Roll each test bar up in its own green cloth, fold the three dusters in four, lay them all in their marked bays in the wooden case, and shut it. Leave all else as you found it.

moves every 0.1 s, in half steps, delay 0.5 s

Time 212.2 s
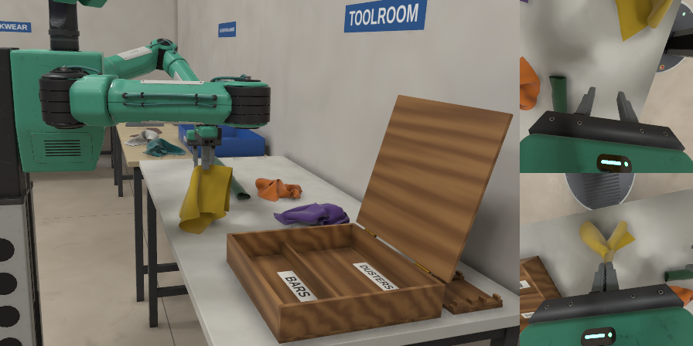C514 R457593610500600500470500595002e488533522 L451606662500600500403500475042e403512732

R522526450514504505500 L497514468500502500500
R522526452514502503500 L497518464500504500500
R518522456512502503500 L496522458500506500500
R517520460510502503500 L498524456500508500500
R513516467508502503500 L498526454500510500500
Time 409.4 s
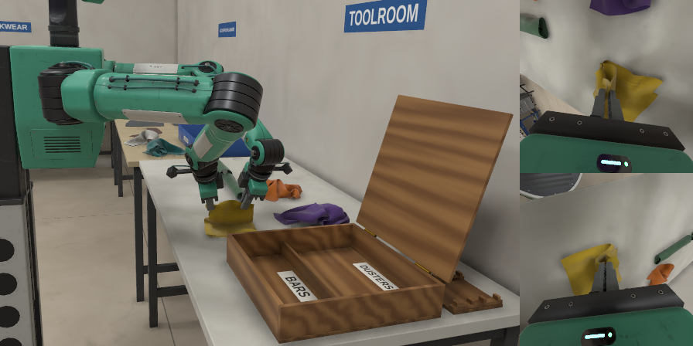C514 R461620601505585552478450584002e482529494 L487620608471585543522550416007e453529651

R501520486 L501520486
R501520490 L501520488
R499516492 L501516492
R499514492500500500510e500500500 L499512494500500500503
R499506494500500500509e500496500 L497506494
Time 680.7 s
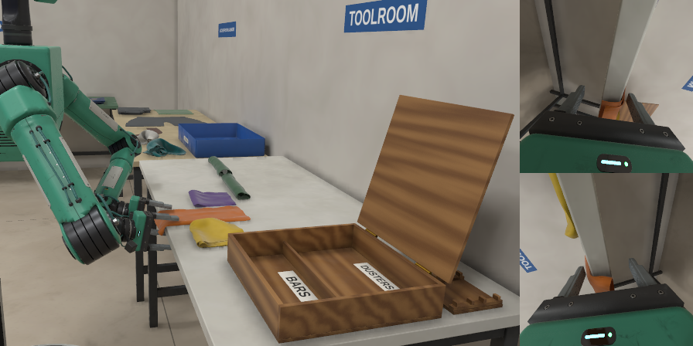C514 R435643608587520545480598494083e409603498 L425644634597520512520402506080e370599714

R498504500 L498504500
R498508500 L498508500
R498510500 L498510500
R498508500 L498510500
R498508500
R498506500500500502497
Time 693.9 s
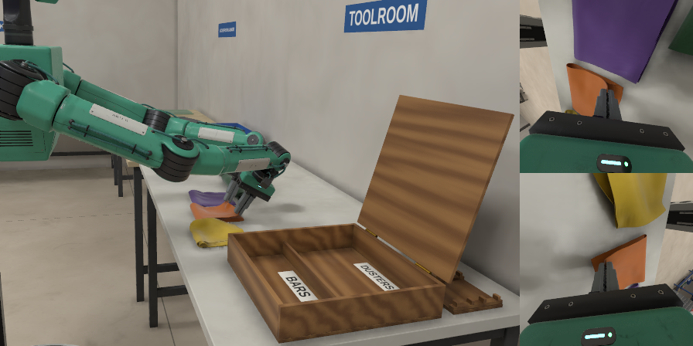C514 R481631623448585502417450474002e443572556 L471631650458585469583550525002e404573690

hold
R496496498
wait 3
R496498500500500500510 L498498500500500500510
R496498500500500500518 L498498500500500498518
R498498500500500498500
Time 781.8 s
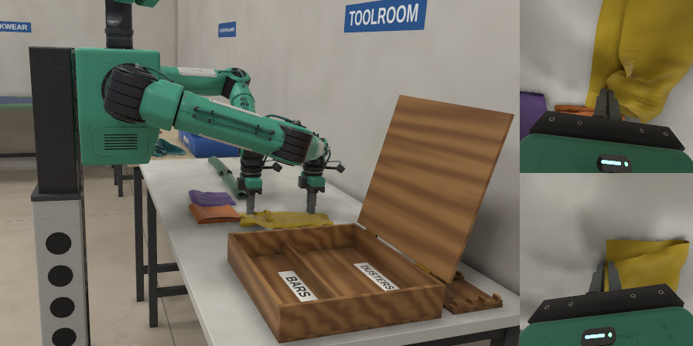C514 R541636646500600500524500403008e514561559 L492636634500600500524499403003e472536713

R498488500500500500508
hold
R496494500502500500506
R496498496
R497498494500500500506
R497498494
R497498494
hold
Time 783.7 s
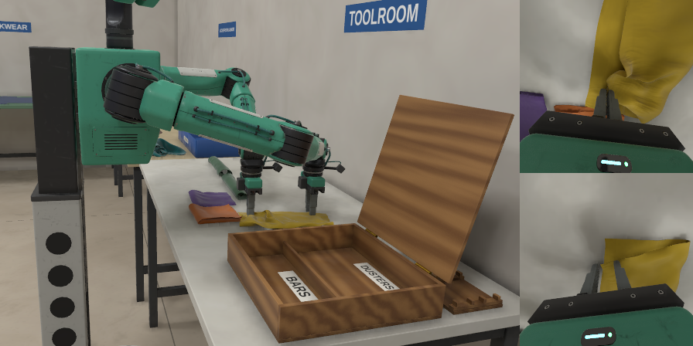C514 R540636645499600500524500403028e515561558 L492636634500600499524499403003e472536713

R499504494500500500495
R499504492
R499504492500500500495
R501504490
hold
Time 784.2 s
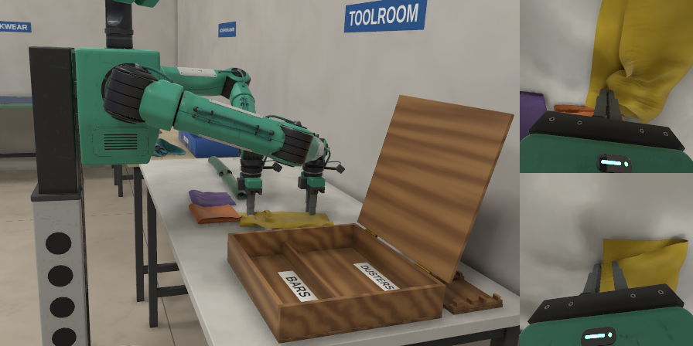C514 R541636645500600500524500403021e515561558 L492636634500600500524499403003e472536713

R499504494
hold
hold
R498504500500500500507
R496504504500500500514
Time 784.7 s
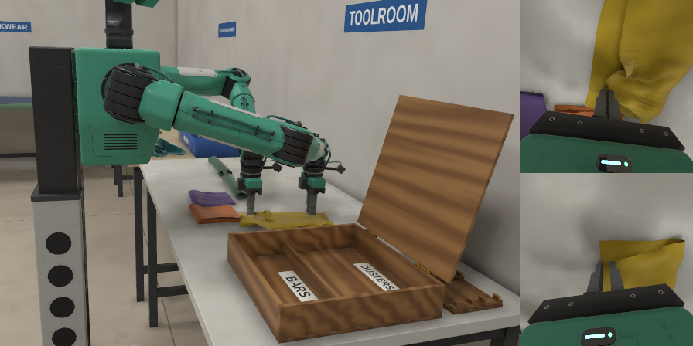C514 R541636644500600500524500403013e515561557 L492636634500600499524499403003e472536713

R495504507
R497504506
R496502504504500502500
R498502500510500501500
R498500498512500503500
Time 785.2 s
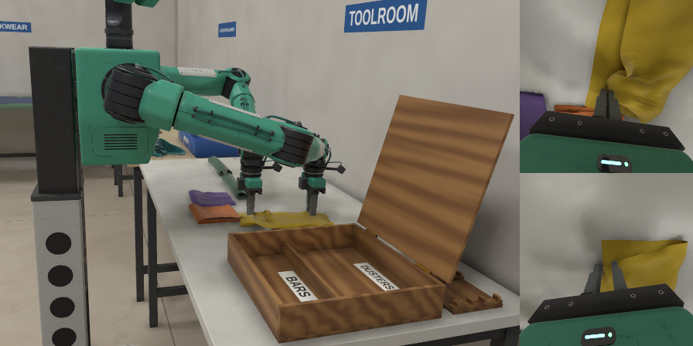C514 R541636644500600500524500403027e515561556 L492636634500600499524499403003e472536713

R498500498512500503500
hold
hold
hold
R498502498508500501500
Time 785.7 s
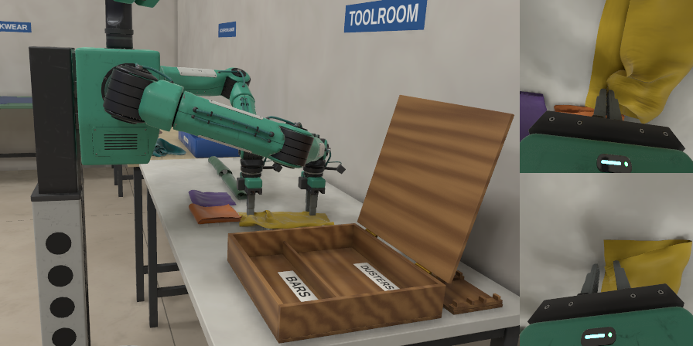C514 R541636645499600504524504403027e515562556 L492636634500600499524499403003e472536713

R498500498514500505497
R498500496519500506500
R500500496520500504500
R499500494518500504500
R499500494514500505500
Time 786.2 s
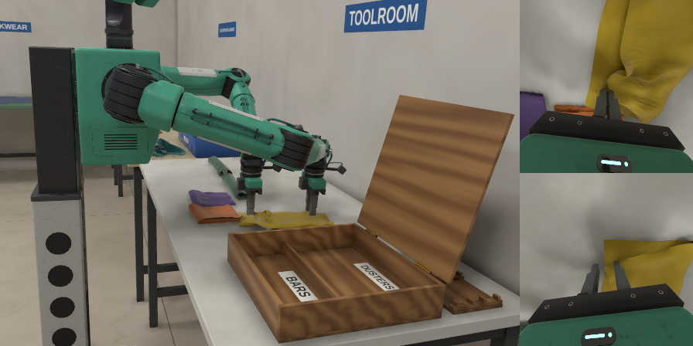C514 R541636645498600508524509403027e515562553 L492636634500600499524499403003e472536713

hold
R498502498504500500500
hold
hold
hold
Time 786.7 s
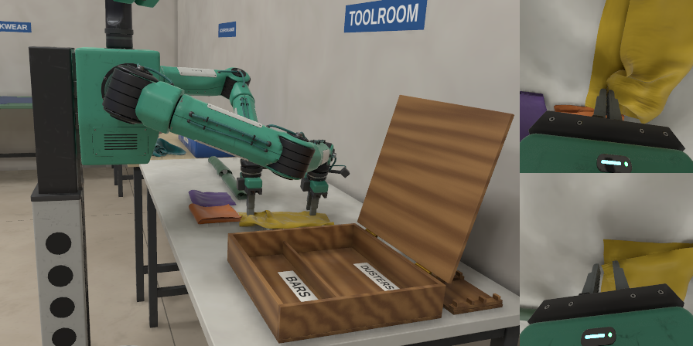C514 R541635644494597524523525406024e514566545 L492636634500600500524499403003e472536713

hold
R498504498500500500496
R500504496500500502491
R499506492
R499504492500500500496
R499504492
R499504494
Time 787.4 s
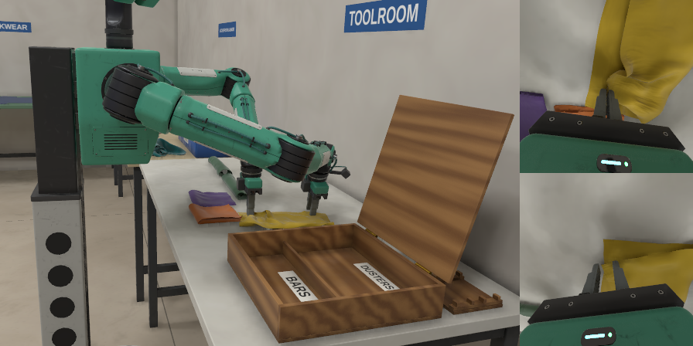C514 R541635644494596527523528407024e514567542 L492636634500600500524499403003e472536713

hold
hold
R498502500500500500507
R496502502500500500514
R497500506e501496510
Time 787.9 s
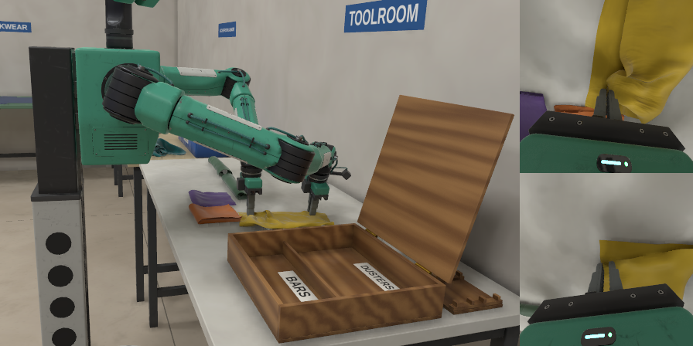C514 R541635643493596527523528407010e514567541 L492636634500600500524499403003e472536713

R497500508498500500500
R497502506492500499500
R496506502486500497500
R498508500484500495500
R498508498482500496500
R498506498488500497500
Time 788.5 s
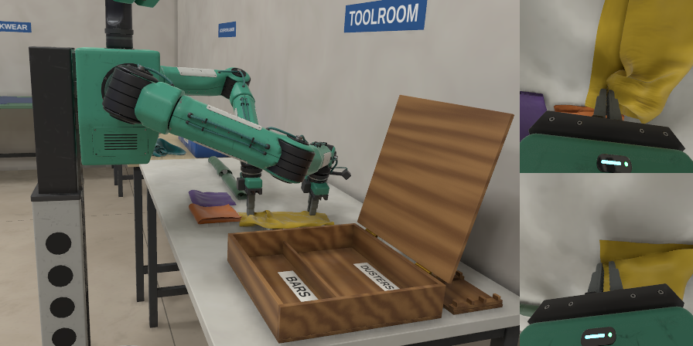C514 R541635643493596527523528407011e514567542 L492636634500600500524500403003e472536713

hold
hold
R498504496500500500496
R497504494500500500492
R499504494
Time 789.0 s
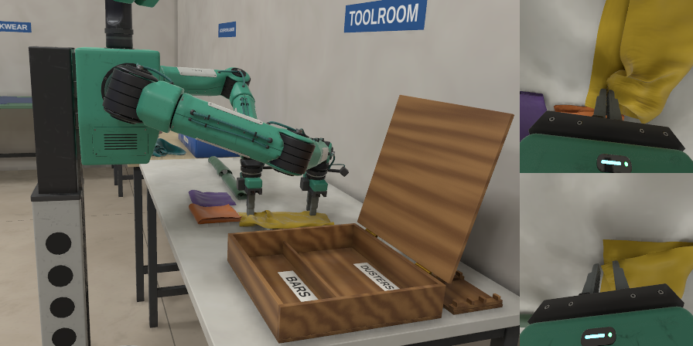C514 R541635644496599515524516404024e515564549 L492636634500600500524500403003e472536713

R499504494500500500495
R499504492
hold
hold
R498504496
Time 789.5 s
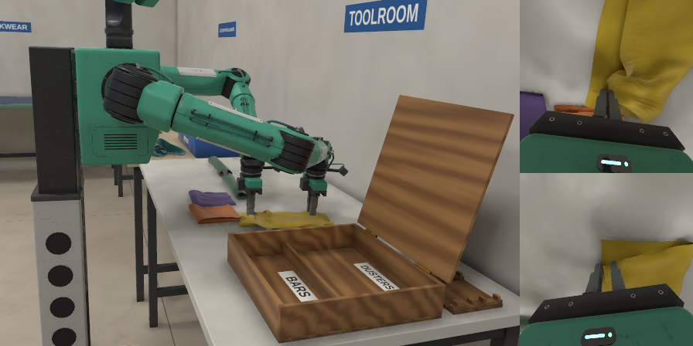C514 R541636644497599513524514404016e515563549 L492636634500600499524499403003e472536713

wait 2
R499504494500500500497
R499504494500500500495
R499504492
R499504492
R499504492
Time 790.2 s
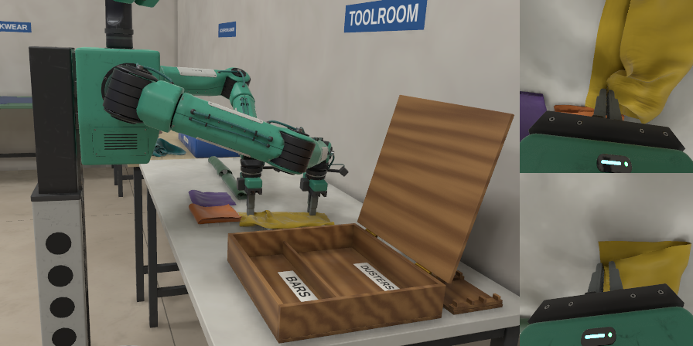C514 R541636643497599514524514404011e515563548 L492636634500600499524499403003e472536713

R499504492
hold
R500504496
hold
hold
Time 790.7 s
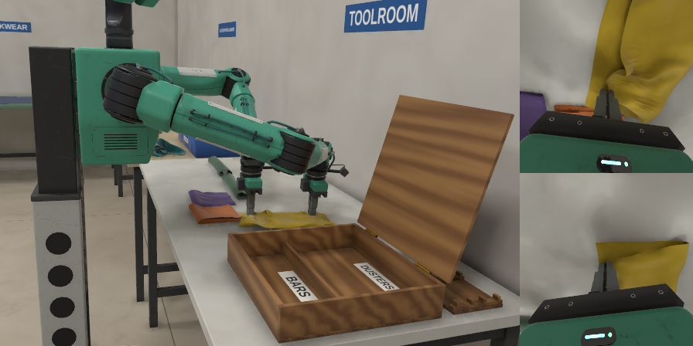C514 R541636642497599514524514404003e515563547 L492636634500600499524499403003e472536713

R500498498498500500500 L498496498
R500492500496500500500 L496490498
R500484502494500499500 L496484496
R500478502494500499495 L496480496
R500474500494500499500 L496476496
R500472502494500497500 L496474496
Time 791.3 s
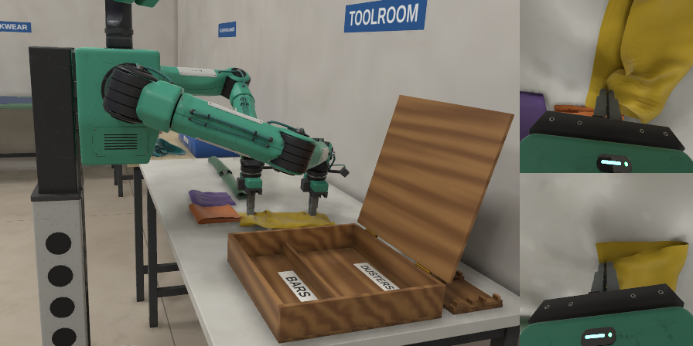C514 R541636641497599514524514404003e515563547 L492636634500600499524499403003e472536713

R502468504492500497500 L495470494
R503464506490500499500 L497464494
R505462506490500499500e505472530 L497464494
R503466506492500497500e504474526 L496468496e502478496
R500480504 L498480496
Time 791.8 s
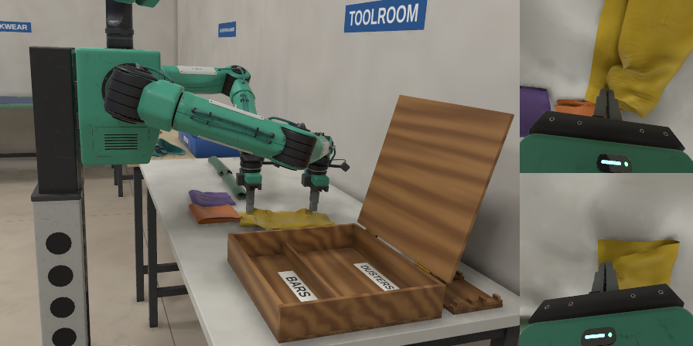C514 R542631642498600508524509403002e516561549 L491631633500600499524499403003e472533713

hold
hold
hold
hold
hold
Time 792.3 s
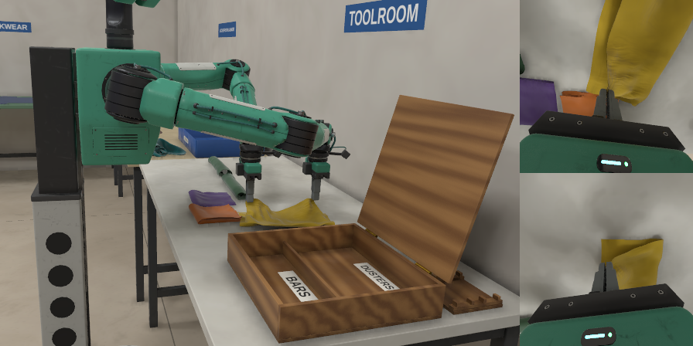C514 R543623643500600500524500403002e517554554 L491623632500600500524499403003e471528714

R504480498498500502500 L500480498
R512462499498500504500 L504462498502500498500
R516446501498500504500 L508448497
R516438499498500504500 L508440495502500498500
R518432500498500504500 L510434497502500496500
R516430501498500504500 L508430499502500496500
R514424503e501460516 L508424501500500496500e487454507
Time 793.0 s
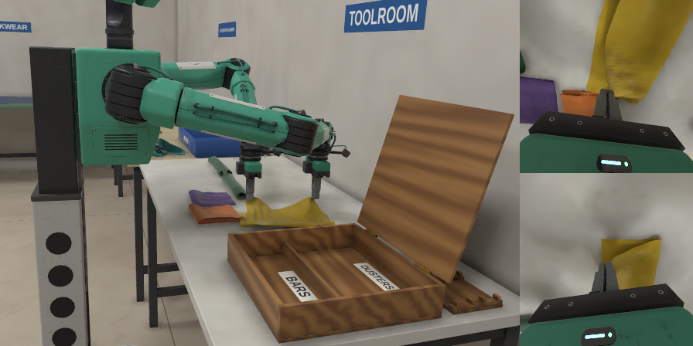C514 R544622643499600500524500403002e517553555 L491622631500600499524499403003e471526713

R513418507e502454518 L507420505501500494500e484448505
R509414509e500454522 L507414505501500492500e481450510
R507410511e498456524 L505412510501500494500e477452512
R505410514e496456526 L503412512501500494500
R501414516e493458529 L501416512502500496500
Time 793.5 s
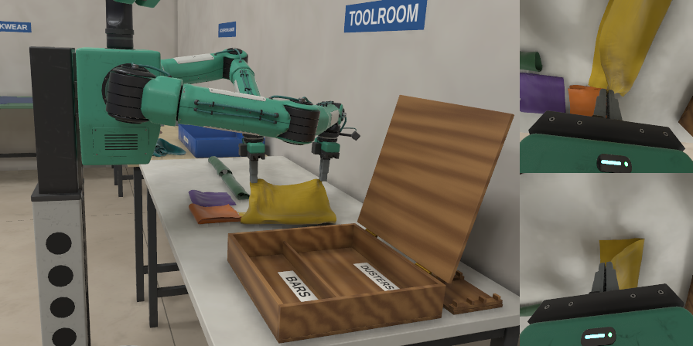C514 R549605643495600499524500403002e518546557 L494606631503600501524500403003e469517714

R500416520e491454535 L499416516
R496416524 L496418520
R493418529 L494420527
R491426533 L493428531
R491440535 L491440533
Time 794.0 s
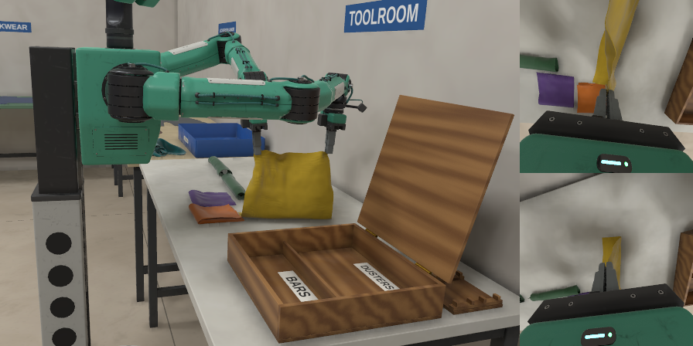C514 R552583646495600498524500403002e518533562 L496583633509600502524500403003e463502717

R491460533 L489460533
R491480533 L491480533
R489492533 L491494535e472504527
R487500535 L489500535
R487500535 L489500537
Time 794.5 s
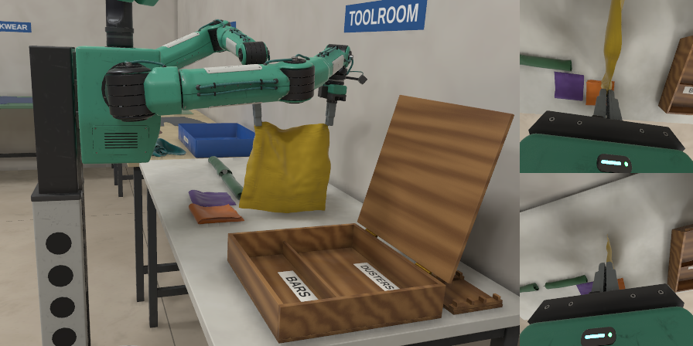C514 R552561654495600498524500403002e515521571 L496562639510600502524500403003e455493723

R489500535 L489500535
R489500531 L489500531
R490500525 L490500525
R493498517 L494500519
R495498507
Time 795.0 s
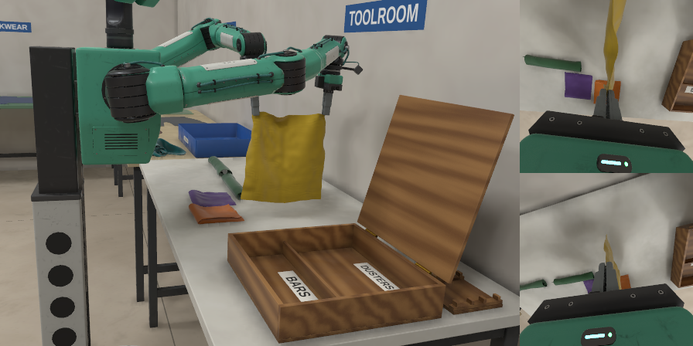C514 R550556664495600498524499403002e510518583 L493556649510600502524500403003e447493731

L498498500
R497498494502500500500
hold
L498498496
hold
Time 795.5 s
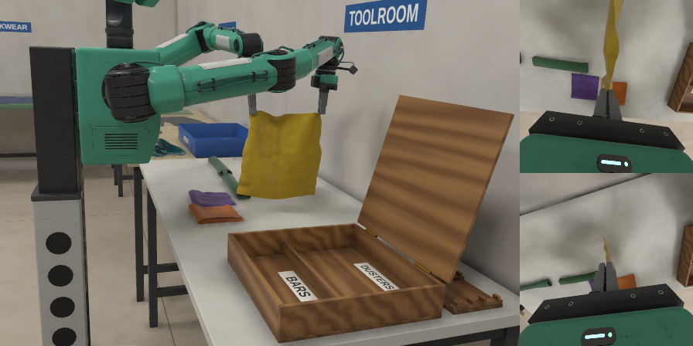C514 R548556672495600498524499403002e505518593 L491557658510600502524500403003e440495737

hold
hold
R497498494 L499496494
hold
L498498496
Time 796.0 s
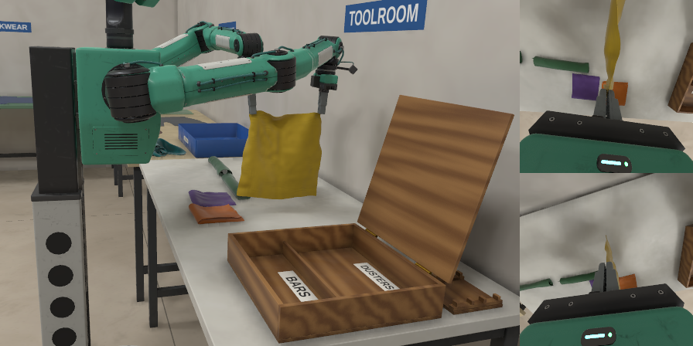C514 R548556672495600499524500403002e505518592 L491557658509600502524500403003e440495738

hold
hold
hold
hold
hold
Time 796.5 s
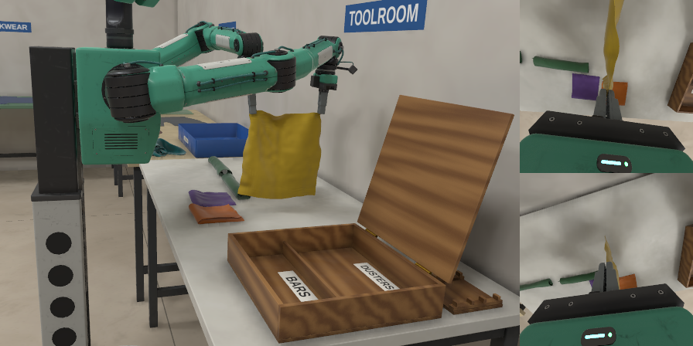C514 R548556672495600499524500403002e505518592 L491556658509600502524500403003e440495737

hold
hold
hold
hold
hold
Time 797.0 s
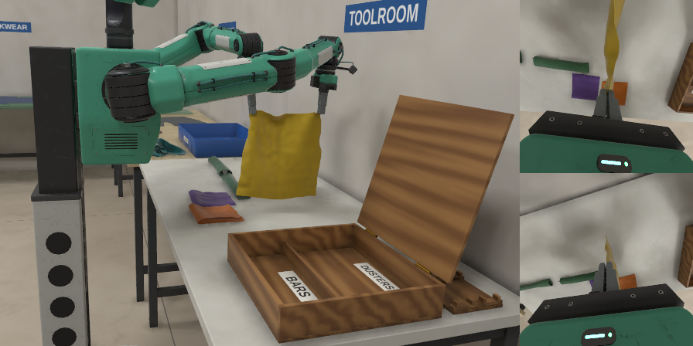C514 R548556672495600499524500403002e505518592 L491557658510600502524500403003e440495737

hold
hold
hold
hold
hold
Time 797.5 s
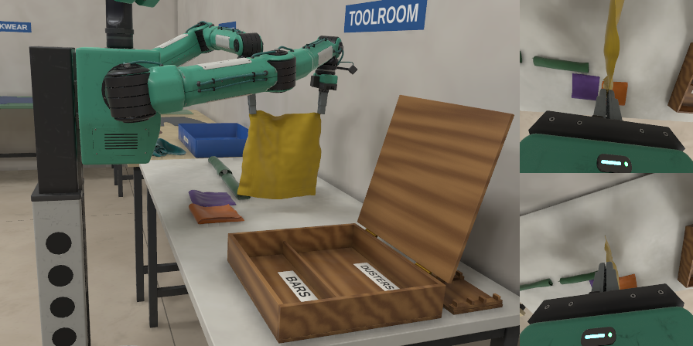C514 R548556672495600499524500403002e505518592 L491557658509600502524500403003e440495737

hold
hold
hold
hold
hold
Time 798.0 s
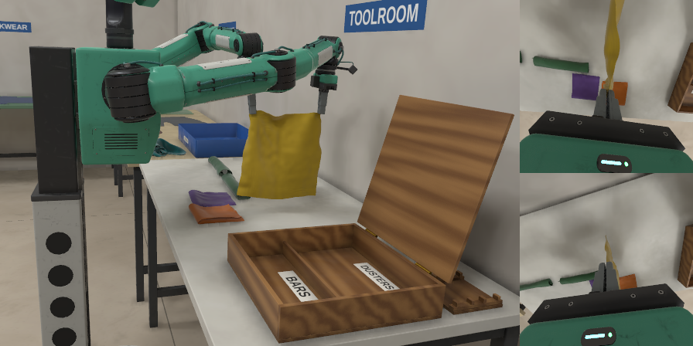C514 R548556672495600499524500403002e505518592 L491557658509600502524500403003e440495737

hold
hold
hold
R499508492 L499506494
R503518490 L501516490e509502493
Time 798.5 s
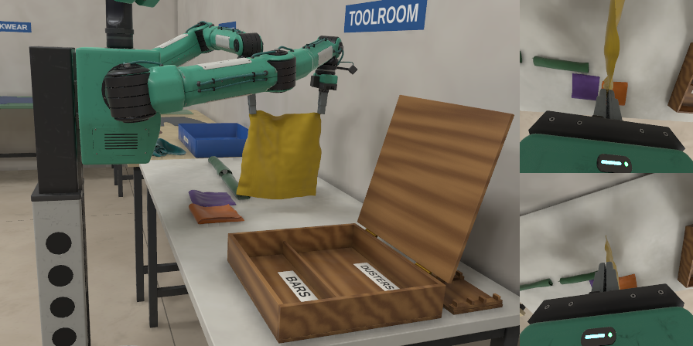C514 R548556672495600499524500403002e505518592 L491557658509600502524500403003e440495737

R507524485e503510494 L503524486
R506526481e507510487 L504526482500500498500
R506526473 L504528476
R505526467 L505526467
R506528459 L508526459
R508530453 L510530453
R510536451 L510536451
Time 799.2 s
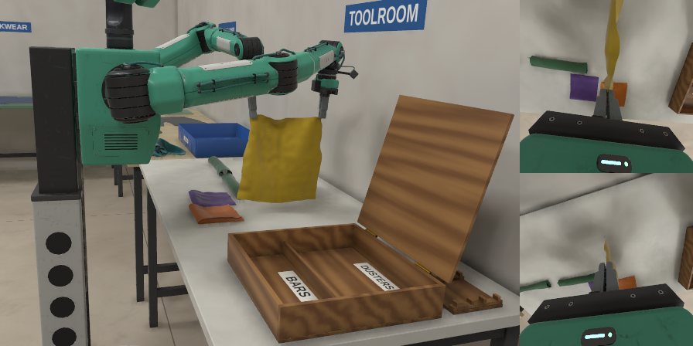C514 R549561671495600499524500403002e507519591 L492561656509600502524500403003e442495736

R510540451 L510540451e545512460
R510544451 L510544453
R509544449 L510544453
R508544453 L510542453500500500500
R508540457 L508540457502500500500
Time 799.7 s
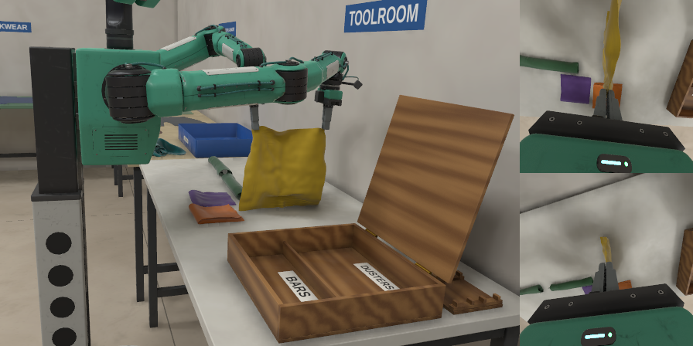C514 R551569661495600499524500403002e512524580 L494569647510599502524500403003e450498730

R508536459502500502500e507520461 L507538461
R507534461 L507536461502500500500
R507534463504500502500 L507534461504500500500
R507538463 L507536463504500500500
R509536461504500500500 L507536463504500502500e528518455
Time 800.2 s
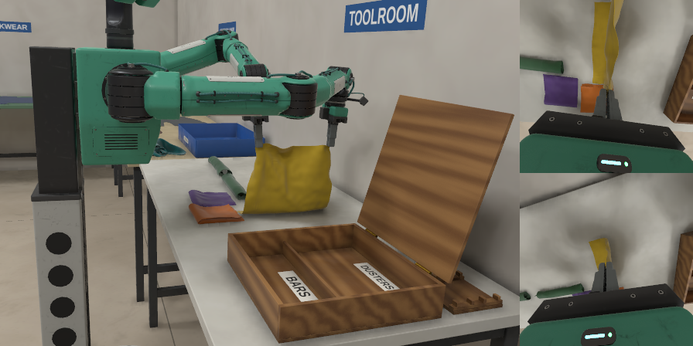C514 R554581649495600499524500403002e517532566 L497581634510599503524500403003e462502719

R507536463504500500500 L507536463e526518455
R507536463504500500500 L507536463504500500500
R505536463504500502500 L507538463504498500500
R507538463 L507538465
R507536465 L507536465500500500500
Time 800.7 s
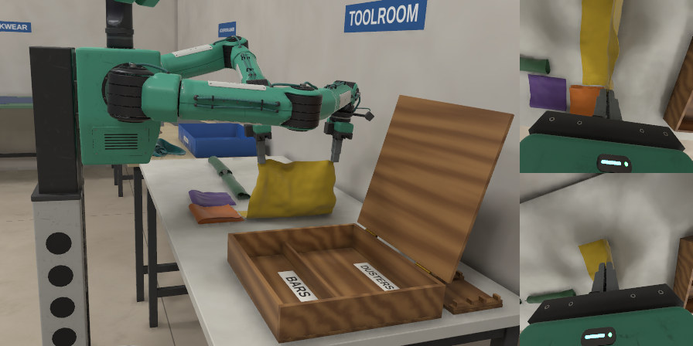C514 R557591639494600502524503403002e519538555 L500591624509599506524503403003e471507708

R505536465 L507534467
R505534467e498512480 L505534467
R507534467 L505534467
R505534467 L507534469
R505536467 L505536467500500500500
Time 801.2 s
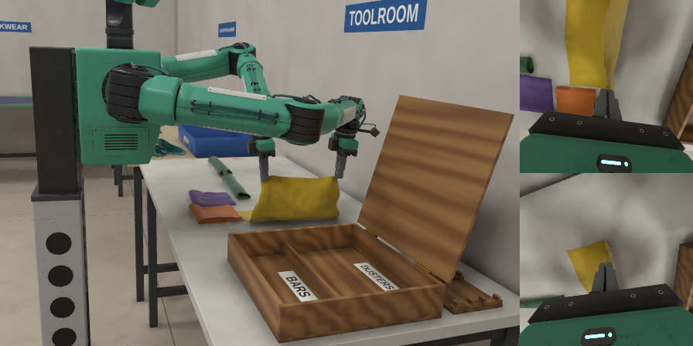C514 R559602629493600505524507403002e519544545 L502602615508599509525507403003e478513696

R505534467 L505536467e512526457
R507536465 L507538465
R507538463 L509538463
R507540463 L507540463
R507540461 L507538463
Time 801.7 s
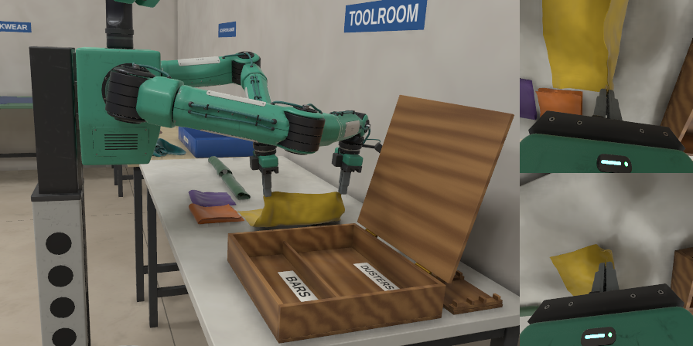C514 R562612620493600505524507403002e518548537 L505612606508599509524507403003e482520686

R507538461 L507540463
R507538461 L507538463
R507534467 L507534467
R506526473 L506526473
R501514486 L501514486
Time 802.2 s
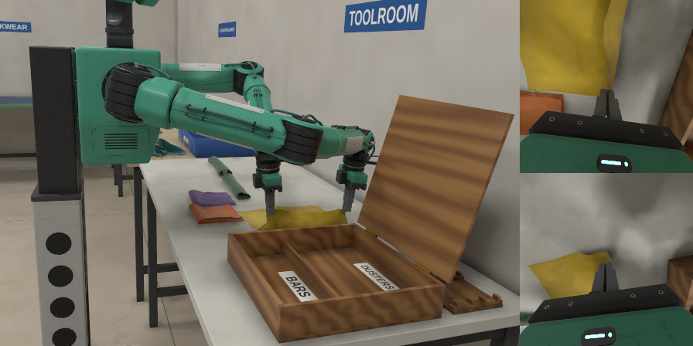C514 R564623610493600505524507403002e517553531 L507623596508599509524507403003e484528675

L498504496
hold
R498496502
hold
hold
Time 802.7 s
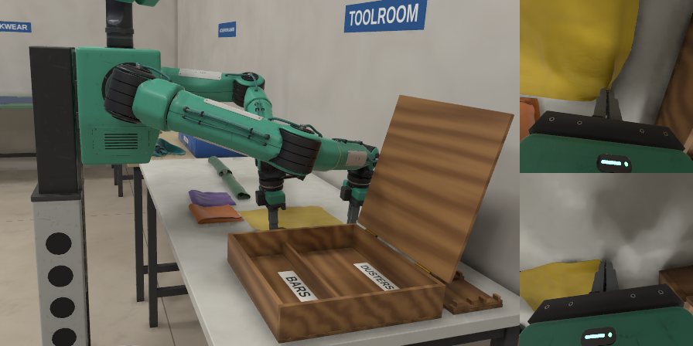C514 R566632601493600505524507403002e515558526 L509632587508599509524507403003e485537665

R498496502 L498498502
R498496504 L498498504
hold
hold
hold
L498500502500500500510
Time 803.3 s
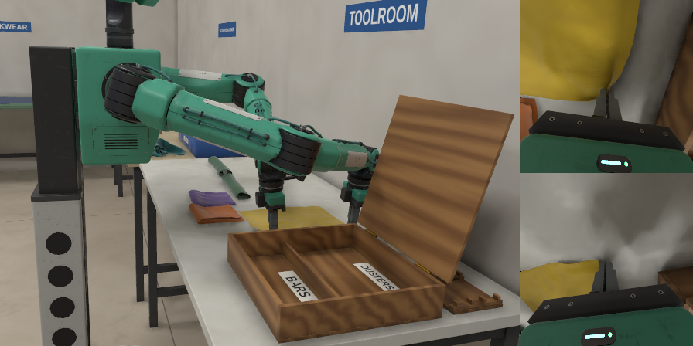C514 R566632601493600505524507403002e515558525 L509632587508599509524507403003e485538664

L498502502500500500513
L496502502
L496500500
L498488498e501490492
L497474494500500500504
L493462493
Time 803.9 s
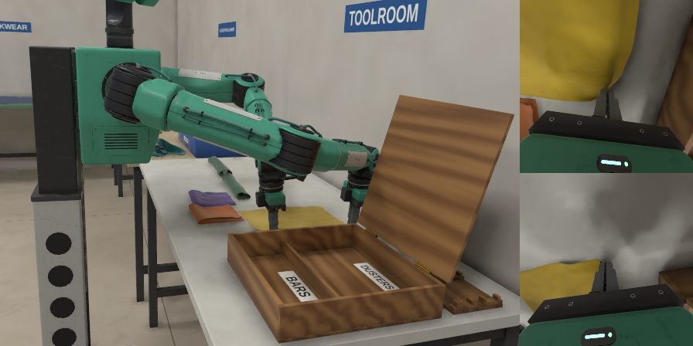C514 R567632602493600505524507403002e515558526 L509632587508599509524507403009e485538664

L491460495500498500503
L488468495498494500500
L484478495496490502500
L478484496494480505500
L474486496492474505505
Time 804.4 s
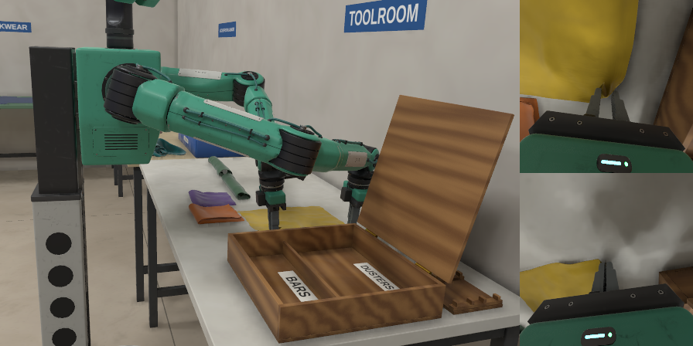C514 R567632602493600505524507403002e515558526 L509630586508599509524507403020e485536664

L472488497490470505500
L474490496491470507500
L475492494493474507500
L482494496494480505500e501500508
Re503492506 L488496499496488502500
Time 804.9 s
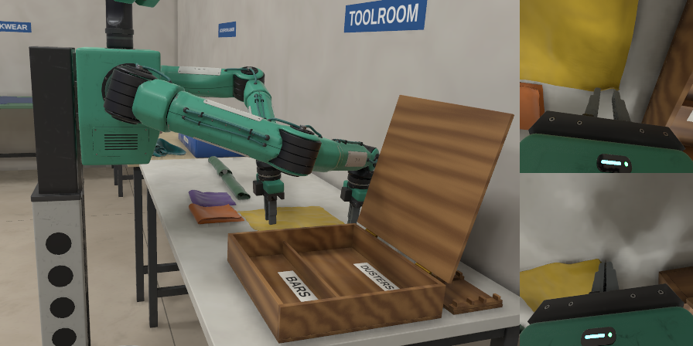C514 R567632602493600505524507403002e515558526 L506623585506600507533505406023e485532665

L494498501498496500503
hold
hold
hold
hold
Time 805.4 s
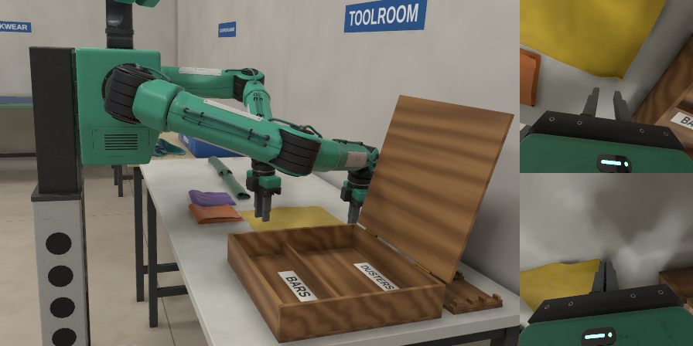C514 R567632602493600505524507403002e515559526 L500621583500600501554501416028e485533669

L512500497500508500500
L527504492502516500500
L537508489504522502500
L541510488504524502500
L541510490502524500500
L536512495502522500500
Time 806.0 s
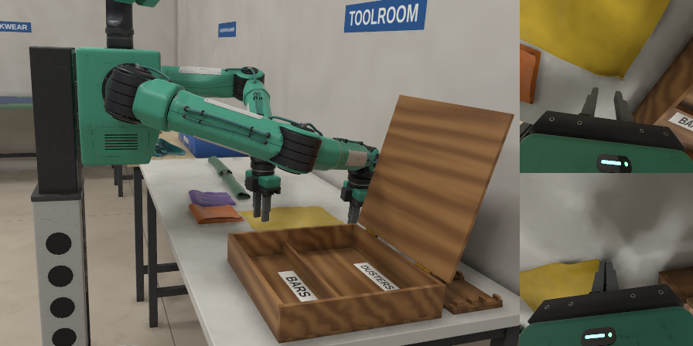C514 R567632602493600505524507403002e515557526 L500621583500600500556500417031e485533669

L528518501500518500500
L521524506500516500500
L515528507500512498500
L508530503500508498500
L502526500500504500500
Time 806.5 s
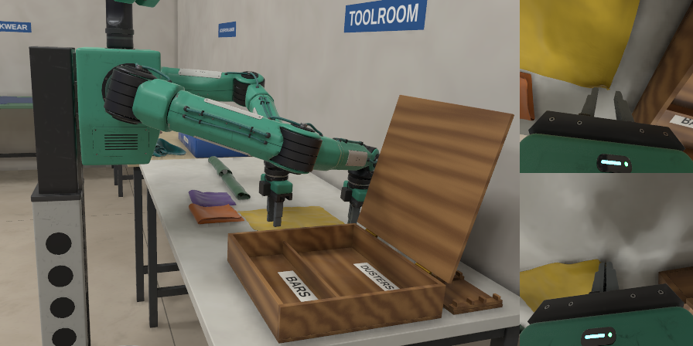C514 R567632601493600505524507403002e515557526 L510624580499600503539503408031e485536663

L496524500
L490520501
L486514499e499506494
L482506498
L482500496
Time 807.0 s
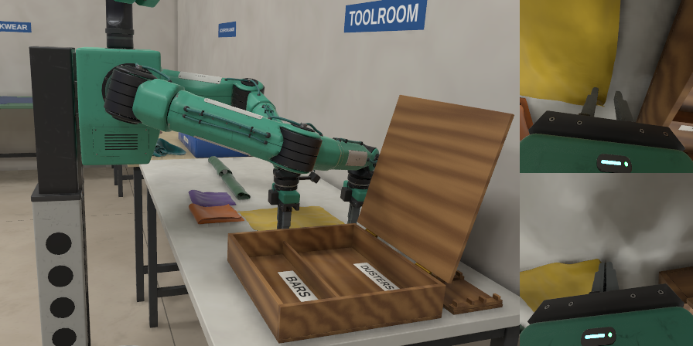C514 R567632602493600505524507403002e515557526 L516631581499600503527504404031e485542661

L480498498
L476498496
L476498496
L474498496
L474498496
